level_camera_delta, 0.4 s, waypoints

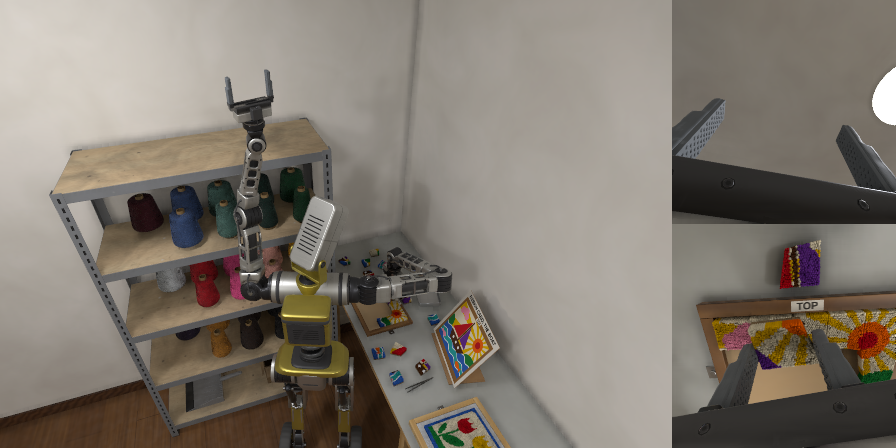R 240 1383 1416, 1 100 1, 47 1 -88, 54. L -264 318 1199, 4 -100 -9, -85 1 -52, 110. Base. Camera 1473, -2 58 82, 100 3 0

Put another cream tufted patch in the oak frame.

R467515419499522501495 L500500500
